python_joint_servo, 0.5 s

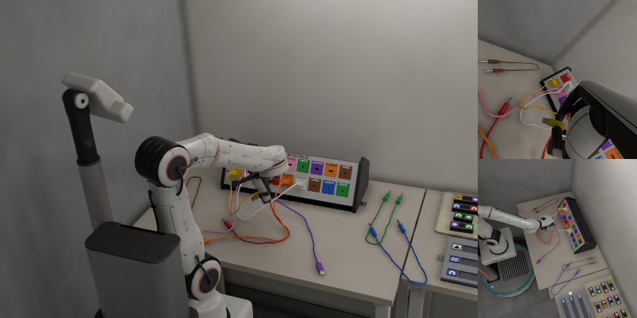R joints 20 -13 134 -107 -48 90, 520 -18 120, 24 0 -97, 77 61 19, 2, tips 24 50 154, 26 82 157, 9 64 89, -14 60 80, -31 59 72. Torso joints 363. Base. Camera -968 -630 1178, 79 36 -50, 38 -92 -7
arm.servo_j([0.358, -0.232, 2.335, -1.873, -0.834, 1.574])
arm.gripper.move(0.002)
arm.move_thumb(0.024, 0.050, 0.154)
arm.move_index(0.026, 0.082, 0.157)
arm.move_middle(0.009, 0.064, 0.089)
arm.move_ring(-0.014, 0.060, 0.080)
arm.move_little(-0.031, 0.059, 0.072)
torso.move(0.363)
base.move(0.000, 0.000, 0.000)

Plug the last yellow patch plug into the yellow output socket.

arm.servo_j([0.056, -0.336, 2.444, -1.595, -0.094, 1.563])
arm.gripper.move(0.000)
arm.move_thumb(0.026, 0.065, 0.147)
arm.move_index(0.029, 0.066, 0.148)
arm.move_ring(-0.015, 0.061, 0.079)
arm.move_little(-0.030, 0.059, 0.072)
